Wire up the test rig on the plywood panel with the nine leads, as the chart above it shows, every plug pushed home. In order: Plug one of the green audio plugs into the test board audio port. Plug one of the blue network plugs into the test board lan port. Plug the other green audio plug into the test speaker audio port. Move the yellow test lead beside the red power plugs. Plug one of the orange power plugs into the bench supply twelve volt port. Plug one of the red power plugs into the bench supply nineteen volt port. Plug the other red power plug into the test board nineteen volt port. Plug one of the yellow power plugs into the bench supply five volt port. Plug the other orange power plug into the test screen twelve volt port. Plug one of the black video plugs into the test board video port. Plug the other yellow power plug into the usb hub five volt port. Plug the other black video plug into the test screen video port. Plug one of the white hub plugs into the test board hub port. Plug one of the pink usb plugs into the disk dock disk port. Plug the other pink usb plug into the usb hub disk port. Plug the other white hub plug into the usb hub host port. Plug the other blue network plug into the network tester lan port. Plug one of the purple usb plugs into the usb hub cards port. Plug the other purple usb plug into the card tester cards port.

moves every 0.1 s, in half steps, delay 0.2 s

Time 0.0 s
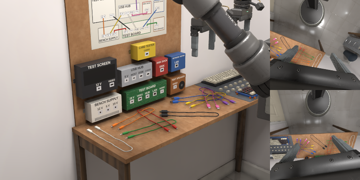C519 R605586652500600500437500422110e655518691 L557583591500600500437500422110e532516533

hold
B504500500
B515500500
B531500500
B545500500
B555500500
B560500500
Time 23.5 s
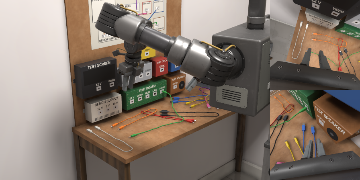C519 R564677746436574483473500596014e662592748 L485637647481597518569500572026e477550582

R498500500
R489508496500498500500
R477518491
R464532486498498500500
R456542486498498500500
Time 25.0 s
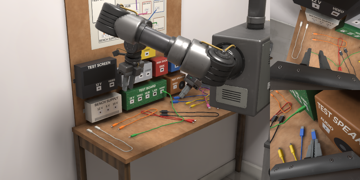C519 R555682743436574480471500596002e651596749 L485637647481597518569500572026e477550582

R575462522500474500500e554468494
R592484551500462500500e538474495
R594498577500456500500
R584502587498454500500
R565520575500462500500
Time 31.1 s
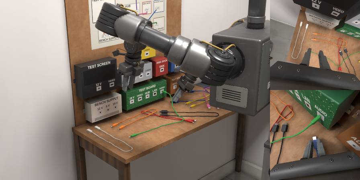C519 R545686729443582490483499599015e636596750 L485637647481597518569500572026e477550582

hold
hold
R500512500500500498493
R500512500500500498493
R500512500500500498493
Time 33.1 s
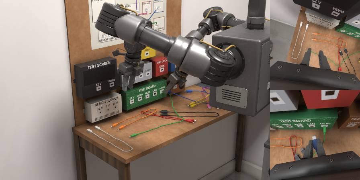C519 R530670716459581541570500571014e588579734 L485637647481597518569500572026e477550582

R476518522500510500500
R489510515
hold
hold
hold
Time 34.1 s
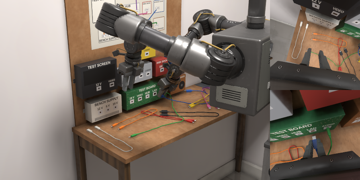C519 R525673719462581544576500565014e581581729 L485637647481597518569500572026e477550582

R492500508
R492498510
R492498510
R492498510
R492500508
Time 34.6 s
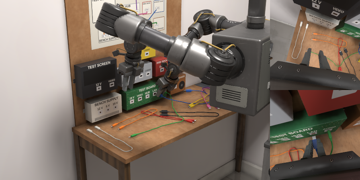C519 R524673721462581544576500565014e582581729 L485637647481597518569500572026e477550582

R490500509
R492500508
R492500510
R492498512
R489498513
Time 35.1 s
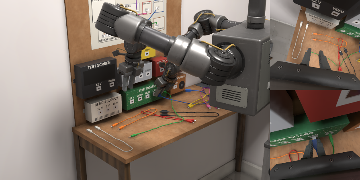C519 R522673723462582544576500565014e583582730 L485637647481597518569500572026e477550582

R489498515
R487498515
R484498518
R483498522
R481498525
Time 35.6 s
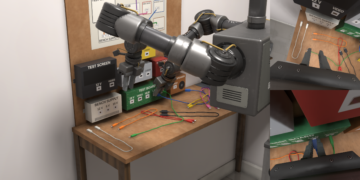C519 R521673724463583543576500566014e583582730 L486637647481597518569500572026e477550582

R481498525
R480498527
R497504505500500500500
hold
hold
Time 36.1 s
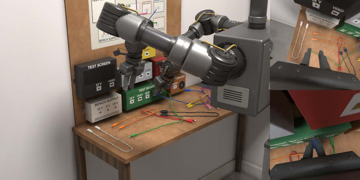C519 R520673724464583542576500565014e583582730 L486637647481597518569500572026e477550582

hold
hold
hold
R498502502
hold
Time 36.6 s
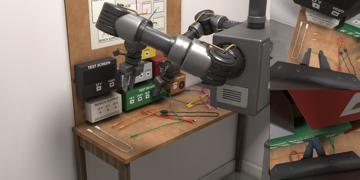C519 R520673724464583542576500565014e583582730 L486637647481597518569500572026e477550582

hold
hold
hold
R500500500
hold
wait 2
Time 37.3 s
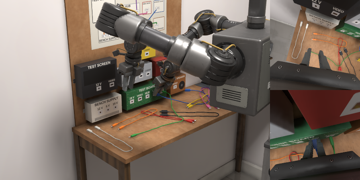C519 R520673724463583543576500565014e583582730 L485637647481597518569500572026e477550582

R500500500500500500510 L486500485
R500498500 L472500466
R505484495 L450500444
R511470483500498500500 L441498431
R517462449500488500500 L447498438
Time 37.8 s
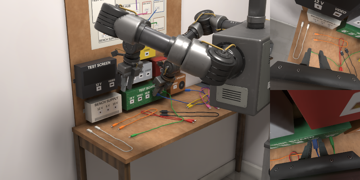C519 R521672724464583543576500565024e583581730 L480637642481597518570500572026e475551575

R518468416500476500500 L461498454
R503484388500460500500 L481500478
R482500377500448500496
R466512370500436500500e472514478
R456512373500434500500
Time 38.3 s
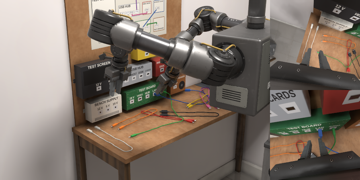C519 R522666704454583532557500582024e580578727 L472637632482597518570500572026e472552563

R454512373500432500500 L500500500
R454512373498432500500
R454512371498430502500e478530483
R452510372498430502500
R452510372498430502500
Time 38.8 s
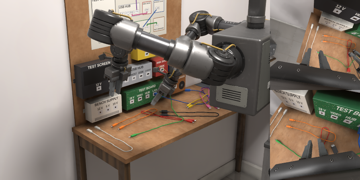C519 R512669676444583506511500599020e574583722 L472637632481597518569500572026e472552563

R452510373498430500500
R457512383498436500500
R462512396498444502500
R475522426498460502500e473520461
R484526458498476500500e484520475
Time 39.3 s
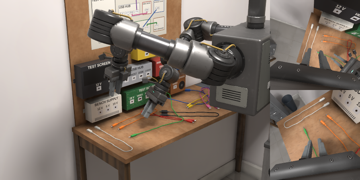C519 R501672646449582475456500590020e565589711 L472637632481597518569500572026e472552563

R495522487e493512489
Re500508498
hold
hold
R500500500
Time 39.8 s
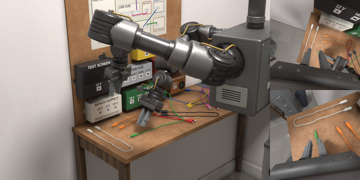C519 R499676638453582467443501582020e563592708 L472637632481597518569500572026e472552563

R493504497
R482514494500498502500
R471526488500496502500
R463538484500494500500
R463540482500494500500
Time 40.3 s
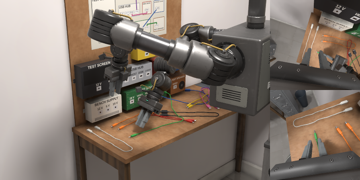C519 R496679637453582467442500581020e562594705 L472637632481597518569500572026e472552563

R472534484
R485522489
hold
R500502500
hold
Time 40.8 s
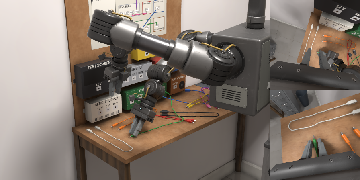C519 R490686633454582465440500580020e559600699 L472637632481597518569500572026e472552563

R500500500500500500489
R500500500
hold
hold
R500502500
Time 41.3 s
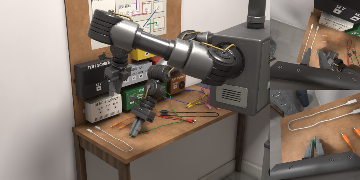C519 R490686634454582465440500580009e559600699 L472637632481597518569500572026e472552563

R500510500
R500514500
R500516500
R500516500
hold
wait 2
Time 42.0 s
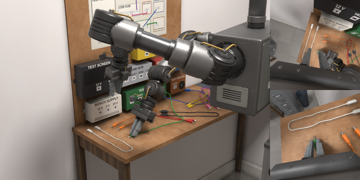C519 R490686634453581465440500580010e559601699 L472637632481597518569500572026e472552563

hold
R500512502502500498495
R500512502502500498495
R500512502502500498495
hold
R500508500
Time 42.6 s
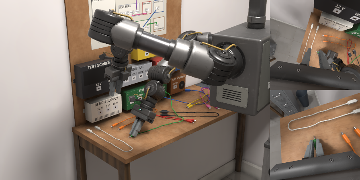C519 R490687633453581465440500580008e559601699 L472637632481597518569500572026e472552563

R500492500
R503472505502502498500
R516450527500512500500
R538444557500524500500
R559456587500536500500e545460578
R569474605500542500500e554468582
R575486614500546500500
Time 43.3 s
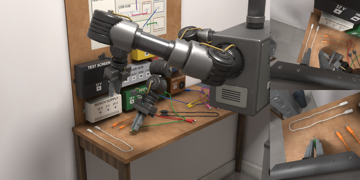C519 R494678641451582471449500586008e564593709 L472637632482597518569500572026e472552563

R574486614500546500500
R575486612500546500500
R575486614500548500500
R576486616500548500500e562472554
R576486618502548500500
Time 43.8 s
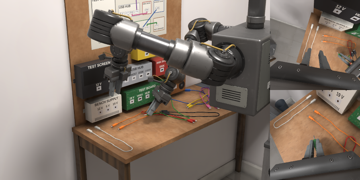C519 R514673671442581493489500599008e580589727 L472637632481597518569500572026e472552563

R576486616502548498500
R576486616502548498500
R576486618500548500500e562468537
R578486617500548500500 Le502494502
R578486615500548500500
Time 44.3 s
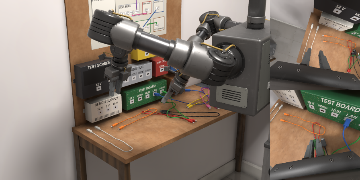C519 R533669699444581516529500596008e595582738 L472637632481597518569500572026e472553563

R576486616502548500500
R578496615502548500500
R573506612502548498500
R562518609500544498500e560500519
R543526599500534500500
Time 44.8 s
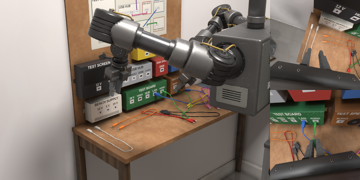C519 R550667724453581535561500580008e612577745 L472637632481597518569500572026e472552563

R515526573500520500500
R494520546
R486510522502502500500
hold
hold
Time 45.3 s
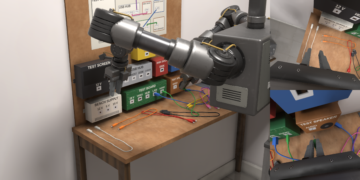C519 R555673743462581544576500565008e620580748 L472637632481597518569500572026e472552563

hold
hold
R497500503
R493500506
R491498506
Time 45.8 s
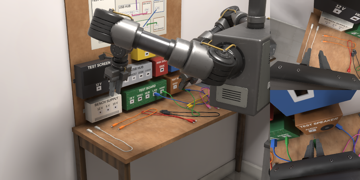C519 R555673743462581544576500565008e620580748 L472637632481597518569500572026e472552563

R491498506
R492498508
R492500510
R492500510
R492500510
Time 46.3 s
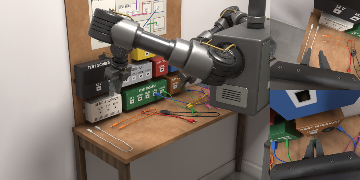C519 R553672745462581544576500565008e620580748 L472637632481597518569500572026e472552563

R492500510
R492500510
R492498510
R492498510
R491498512
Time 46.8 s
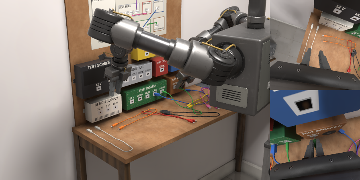C519 R551673747462581544576500565008e620581748 L472637632481597518569500572026e472552563

R491498512
R489498515
R488498517
R486498518
R486498518
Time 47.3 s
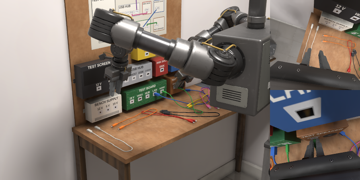C519 R549673749463582543575500566008e620581748 L472637632481597518569500572026e472552563

R483498522
R479498525
R480498527
R497506505500500500500
hold
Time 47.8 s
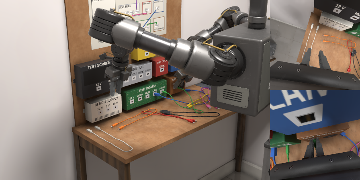C519 R549673749464583542575500566008e619581748 L473636631481596518570500572026e472552563

hold
hold
hold
hold
R498502502
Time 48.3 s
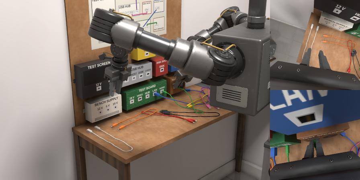C519 R549673749463583542575500566008e620581748 L472637632481597518569500572026e472552563

hold
hold
hold
R500500500
hold
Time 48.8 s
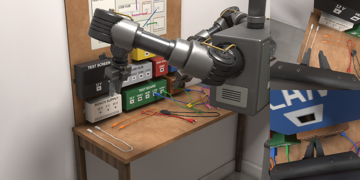C519 R549673749463583542575500566008e620581748 L472637632481597518569500572026e472552563

hold
hold
R500500500500500500511
hold
hold
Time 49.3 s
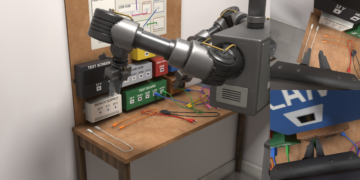C519 R549673749463583542575500566008e620581748 L472637632481597518569500572026e472552563

hold
hold
R505488495
R510472490
R537464481498500498500
R578470474492498494500
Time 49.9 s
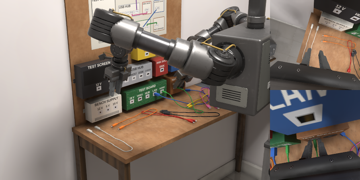C519 R550671749463583542575500566019e620579748 L472637632481597518569500572026e472552563

R616484479487494489500
R638502495484492485500e632492511
R645516508482492484500
R646522511482492484500
R646522511482492484500
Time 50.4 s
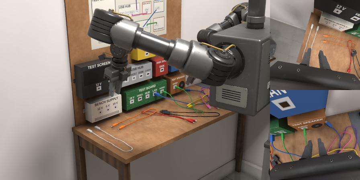C519 R573667745468589534573500569019e645576750 L472637632482597518569500572026e472552563

R649522513481492482500e656534466
R642522512483492481500
R634522512484492483500
R603524509489494486500
R561530506494496491500
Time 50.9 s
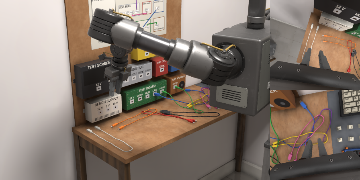C519 R612673749481597517567500574019e681584742 L472637632481597518569500572026e472552563

R528528504497498495500
R509516502
hold
hold
R498500500500502500497
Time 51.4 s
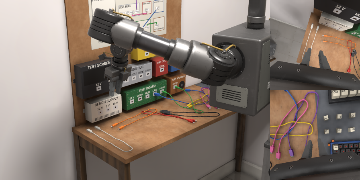C519 R620678750485598513566500575019e687586739 L472637632481597518569500572026e472552563

R488506509500508500500
R476514520500516500500
R464528531502524500500
R459538536502528500500
R467540528500522500500
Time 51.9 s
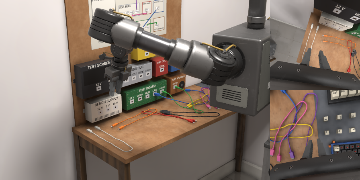C519 R616680753486598515573500569016e681585742 L472637632481597518569500572026e472552563

R483534516
R495520505
hold
R500504500502500500484
hold
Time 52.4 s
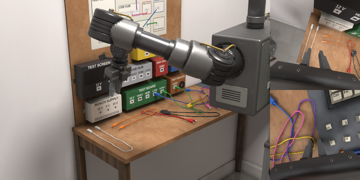C519 R612687757487598516579500561016e673587745 L472637632481597518569500572026e472552563

hold
hold
R505504503500500500500
hold
hold
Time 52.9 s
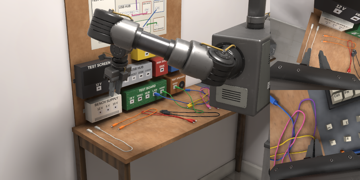C519 R611687757487598516579500561003e673587745 L472637632481597518569500572026e472552563

hold
R507484505
R508462506
R505438505
R504422501
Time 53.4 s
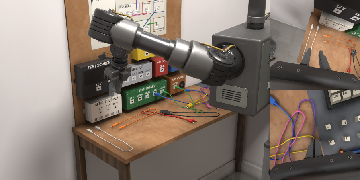C519 R612682758487598516579500561003e675586745 L472637632481597518569500572026e472552563

R502414500
R498414498
R493416495
R492416494
R490418490
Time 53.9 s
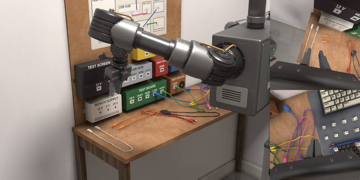C519 R612662757487598516579500561003e679581743 L472637632481597518569500572026e472552563

R487418489e488460501
R486418485e488452501
R484416483e483438498
R483420481e483434496
R483420481e484428491
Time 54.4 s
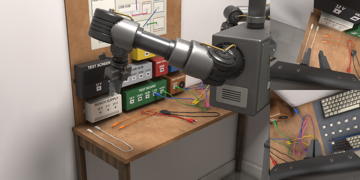C519 R608642754487598517579500561003e677571743 L472637632481597518569500572026e472552563

R485420479e485428487
R483420479e484430485
R482422477e484430483
R482422475e483432481
R481422472e482434477
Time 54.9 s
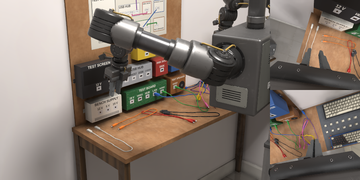C519 R604622749487598517579500561003e673554740 L472637632481597518569500572026e472552563

R480422468e482436475
R480426468e484438473
R482428467e484440473
R485438471e486450475
R489452478e489464480
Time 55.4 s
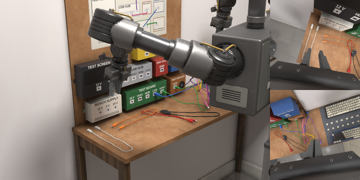C519 R600604741487598517579500561003e669538734 L472637632481597518569500572026e472552563

R493474489e493482489
R497490497e497492497
hold
hold
hold
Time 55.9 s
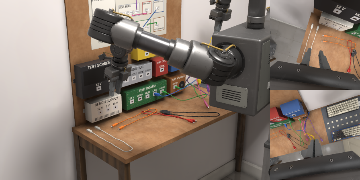C519 R598599739487598516579500561003e668533731 L472637632481597518569500572026e472552563

hold
hold
hold
hold
hold
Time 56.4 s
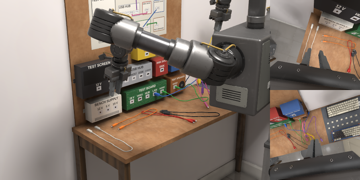C519 R598599739487598516579500561003e668534731 L472637632481597518569500572026e472552563

hold
hold
hold
hold
hold
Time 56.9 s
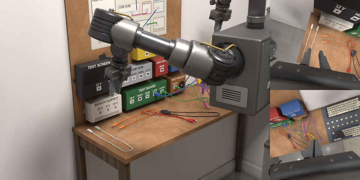C519 R598599739487598516579500561003e668534731 L472637632481597518569500572026e472552563

hold
hold
hold
hold
hold
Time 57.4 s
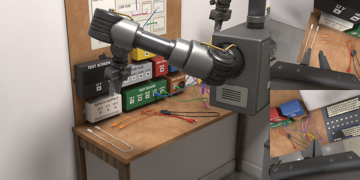C519 R598599739487598516579500561003e668534731 L472637632481597518569500572026e472552563

hold
hold
hold
hold
hold
